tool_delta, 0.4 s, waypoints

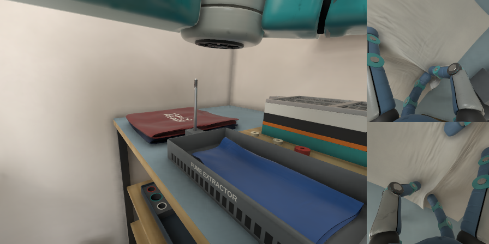R 371 162 -111, 1 100 0, 97 -1 25, 20, tips 0 -25 124, 96 0 109, 0 8 123, -96 0 108. L 280 165 48, 0 100 -1, -97 0 -24, 0, tips 0 11 119, 93 0 111, 0 -2 117, -93 0 111. Base. Head 39 15. Camera 176, 0 26 97, 100 0 0

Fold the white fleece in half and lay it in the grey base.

R499500502500500500490t500501500i499500500m500490501r500500500 L500500504t500486491i491500506m500519484r508500506 B500500500
